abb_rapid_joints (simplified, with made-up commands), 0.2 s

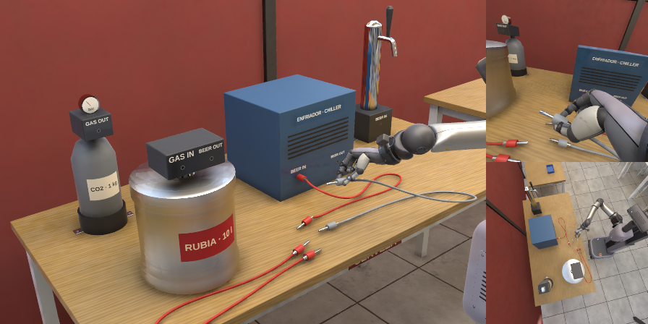R joints 112 51 75 112 69 37 -85, 544 -4 163, 10 66 -74, 99 -8 7, 4, tips 12 27 104, 13 51 105, 6 38 53, -8 36 47. Torso joints 592. Base. Camera -410 746 749, 82 -41 -41, -47 -88 -4
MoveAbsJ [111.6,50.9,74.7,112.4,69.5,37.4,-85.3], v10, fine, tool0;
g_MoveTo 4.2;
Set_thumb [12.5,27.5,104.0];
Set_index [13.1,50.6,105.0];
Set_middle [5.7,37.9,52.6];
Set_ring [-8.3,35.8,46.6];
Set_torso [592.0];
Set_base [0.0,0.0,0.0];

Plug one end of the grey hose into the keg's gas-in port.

MoveAbsJ [118.9,47.4,77.6,109.3,78.4,45.6,-84.4], v300, fine, tool0;
g_MoveTo 0.0;
Set_thumb [15.4,52.6,92.8];
Set_index [18.3,25.3,92.8];
Set_middle [5.7,37.9,52.5];
Set_base [0.1,-0.1,0.0];
